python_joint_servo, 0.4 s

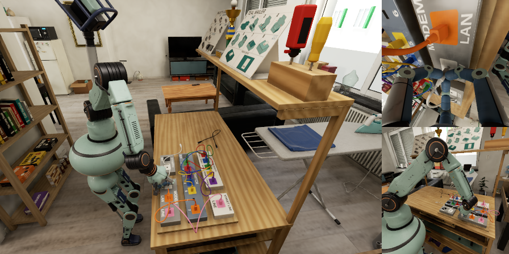R joints 58 42 111 60 41 103, 344 -328 886, 43 27 -86, -79 58 -21, 7, tips 0 -14 132, 7 4 132, -10 7 132. Torso joints 316. Base. Camera 358 -978 1580, 13 86 -50, 99 -15 0
arm.servo_j([1.010, 0.738, 1.944, 1.041, 0.714, 1.805])
arm.gripper.move(0.007)
arm.move_thumb(0.000, -0.014, 0.132)
arm.move_index(0.007, 0.004, 0.132)
arm.move_middle(-0.010, 0.007, 0.132)
torso.move(0.316)
base.move(0.000, 0.000, 0.000)

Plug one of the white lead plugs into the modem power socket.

arm.servo_j([1.003, 0.745, 1.942, 1.041, 0.709, 1.810])
arm.gripper.move(0.000)
arm.move_thumb(0.000, -0.006, 0.126)
arm.move_index(0.001, 0.001, 0.127)
arm.move_middle(-0.003, -0.003, 0.124)
